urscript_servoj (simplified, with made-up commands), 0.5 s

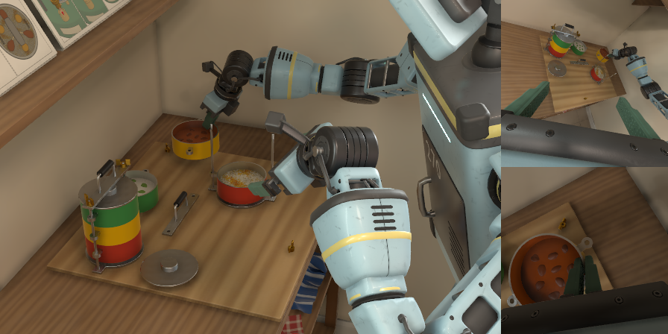R joints 39 55 -11 66 -138 68 25, 505 -679 113, 37 -29 -88, -60 -80 1, 5. L joints 77 44 -39 132 84 -71 -139, 391 71 439, 33 -77 -55, -71 -59 38, 110. Torso joints 496. Base. Camera 505 1104 1074, -5 -85 -53, -100 6 0
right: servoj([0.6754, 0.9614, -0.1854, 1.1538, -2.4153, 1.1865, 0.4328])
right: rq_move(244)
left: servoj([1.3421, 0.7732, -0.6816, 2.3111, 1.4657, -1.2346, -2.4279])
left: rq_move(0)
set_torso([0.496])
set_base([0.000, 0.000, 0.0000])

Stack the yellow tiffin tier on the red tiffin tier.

right: servoj([0.7078, 1.0648, -0.1480, 1.0993, -2.1167, 1.1960, -0.0663])
right: rq_move(254)
left: servoj([1.3406, 0.7745, -0.6815, 2.3114, 1.4658, -1.2340, -2.4285])
set_base([0.000, 0.000, 0.0001])
